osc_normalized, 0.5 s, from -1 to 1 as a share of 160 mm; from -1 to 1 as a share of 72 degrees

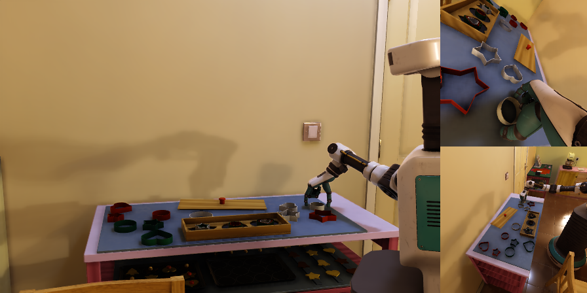R 460 -659 30, 0 0 -100, 94 34 0, 48, tips 15 3 124, 15 90 125, 6 43 74, -10 40 66, -22 39 60. Base. Camera 12 989 532, 47 -87 -16, -88 -48 0

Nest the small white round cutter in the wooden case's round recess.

[0.000, 0.000, 0.000, 0.000, 0.000, 0.000, 0.28, -0.001, 0.074, 0.001, 0.000, -0.069, 0.001, 0.000, 0.000, -0.007, 0.000, 0.007, -0.006, 0.003, 0.006, -0.002, 0.000, 0.000, 0.000]
